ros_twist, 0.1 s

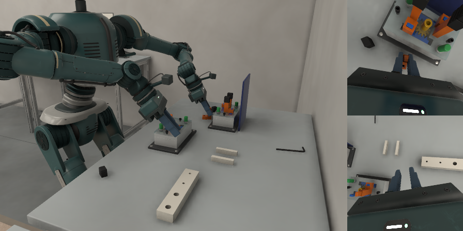R 509 -134 116, 58 27 -77, 42 -91 0, 23. L 448 276 32, 46 19 -87, 38 -93 0, 13. Base. Camera 869 -778 438, -46 81 -35, 87 50 1

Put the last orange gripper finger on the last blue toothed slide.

right_twist: {linear: {x: 0.000, y: 0.000, z: 0.000}, angular: {x: 0.00, y: 0.00, z: 0.00}}
right_gripper: {position: 0.023}
left_twist: {linear: {x: 0.000, y: 0.000, z: 0.059}, angular: {x: 0.00, y: 0.00, z: 0.00}}
left_gripper: {position: 0.000}
cmd_vel: {linear: {x: 0.000, y: 0.000}, angular: {z: 0.00}}
